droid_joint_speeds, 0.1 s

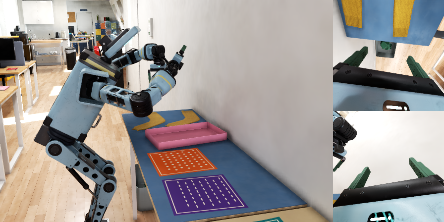R joints 108 56 -60 116 50 2 -14, 559 -122 412, 48 80 37, 32 -55 77, 110. L joints 141 37 -87 103 108 -100 -27, 484 160 210, 0 -1 -100, -100 9 0, 110. Torso joints 331. Base. Camera 104 -1976 589, 19 95 -26, 98 -20 -1

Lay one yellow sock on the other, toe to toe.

[0.31, -0.28, -0.30, -0.06, 0.46, -1.01, 0.37, 0.00, -0.01, 0.00, -0.01, 0.01, -0.01, 0.01, 0.00, 0.00, 0.006, 0.000, 0.000, 0.00]
